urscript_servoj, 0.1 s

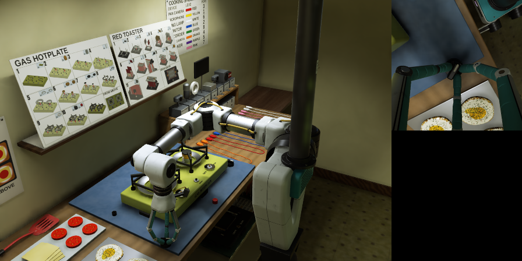R joints 91 13 -94 105 -93 86 153, 373 94 37, 0 0 -100, -48 88 0, 12, tips 0 -16 199, 8 6 199, -9 7 198. Torso joints 342. Base. Camera -216 832 914, 48 -76 -44, -85 -53 -1
servoj([1.5845, 0.2285, -1.6483, 1.8277, -1.6231, 1.4982, 2.6717])
rq_move(237)
set_thumb([0.000, -0.016, 0.199])
set_index([0.008, 0.006, 0.199])
set_middle([-0.009, 0.007, 0.198])
set_torso([0.342])
set_base([0.000, 0.000, 0.0000])

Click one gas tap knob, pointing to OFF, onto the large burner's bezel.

servoj([1.6380, 0.2374, -1.5999, 1.8401, -1.5603, 1.5443, 2.6055])
rq_move(255)
set_thumb([0.000, -0.012, 0.198])
set_index([0.005, 0.003, 0.198])
set_middle([-0.009, 0.004, 0.198])
set_base([0.000, 0.000, -0.0001])
